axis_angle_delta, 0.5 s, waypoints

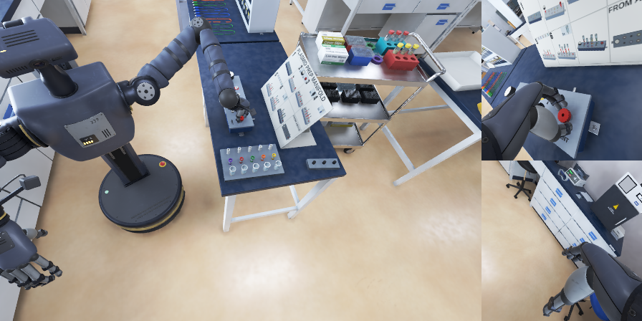R 484 -200 1035, 0 0 -100, 100 0 0, 96, tips 15 -12 123, 21 106 124, 4 106 125, -13 107 122, -28 104 102. L 265 573 876, -1 0 -100, 39 -92 0, 31, tips 15 -24 125, 24 -70 125, 6 -70 125, -10 -40 66, -21 -39 60. Base. Camera 791 104 1663, -36 36 -86, 58 81 9

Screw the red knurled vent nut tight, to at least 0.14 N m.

right position: 0.0 0.0 0.0
left position: 0.0 0.0 -0.2; rotation: -0.04 -0.02 -1.00 1.1; gripper: 1.9; thumb: 0.0 -0.2 -0.1; index: 0.0 1.0 0.0; middle: 0.0 1.0 0.0; ring: 0.0 0.0 0.0; little: 0.0 0.0 0.0
base: 0.0 0.0 0.0
